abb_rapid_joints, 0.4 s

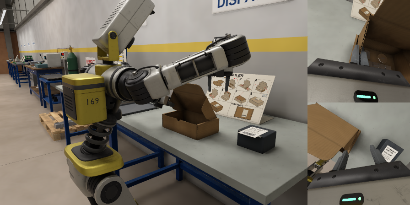R joints 119 43 -106 94 -72 76 4, 505 -169 246, 23 19 -95, 70 -72 2, 64. L joints 92 34 -114 132 -164 93 115, 463 111 124, 89 5 -46, 8 -100 4, 2. Torso joints 409. Base. Camera -353 -831 431, 58 78 -23, 80 -60 -2
T_ROB_R: MoveAbsJ [119.1,43.2,-105.5,94.2,-71.6,76.2,4.5], vmax, fine, tool0;
T_ROB_R: g_MoveTo 64.4;
T_ROB_L: MoveAbsJ [91.9,33.7,-113.7,132.0,-164.1,93.4,114.7], vmax, fine, tool0;
T_ROB_L: g_MoveTo 2.3;
Set_torso [408.8];
Set_base [0.0,0.0,0.0];

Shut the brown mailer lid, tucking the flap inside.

T_ROB_R: MoveAbsJ [116.3,17.4,-100.7,61.0,-65.0,95.9,-32.4], vmax, fine, tool0;
T_ROB_R: g_MoveTo 85.5;
T_ROB_L: MoveAbsJ [91.9,33.7,-113.6,131.9,-163.7,93.2,114.6], vmax, fine, tool0;
T_ROB_L: g_MoveTo 0.0;
